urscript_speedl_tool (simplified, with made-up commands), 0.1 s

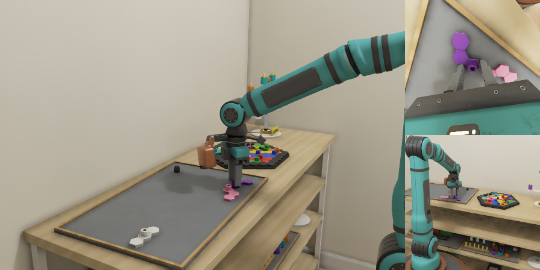R 106 478 1202, 0 100 0, 35 0 -94, 36. Camera 511, 0 26 97, 100 0 0

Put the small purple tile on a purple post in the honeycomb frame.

speedl(in_tool([0.000, 0.000, 0.000, 0.00, 0.00, 0.00]), a=5)
rq_move(172)
